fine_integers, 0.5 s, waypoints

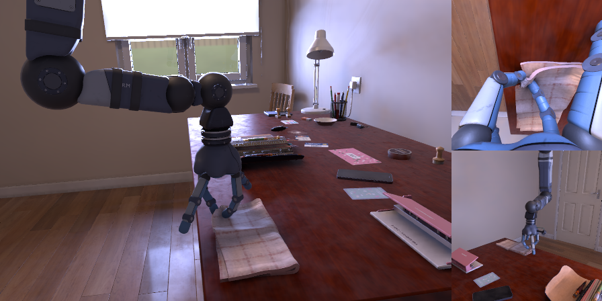R 172 70 778, 0 0 -100, 83 -56 0, 10, tips 0 -13 147, 115 0 129, 0 13 146, -114 0 130. Base. Camera 201 -541 1085, -2 96 -28, 100 1 -4
17171,7012,77800,27751,14705,46,977,0,-1284,14703,11485,0,12888,-12,1293,14613,-11404,2,12955,0,0,0

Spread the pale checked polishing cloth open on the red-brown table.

17590,6596,77673,27731,14701,-47,0,0,-533,14287,10521,0,13713,-2,358,14184,-10429,2,13757,-5,6,0
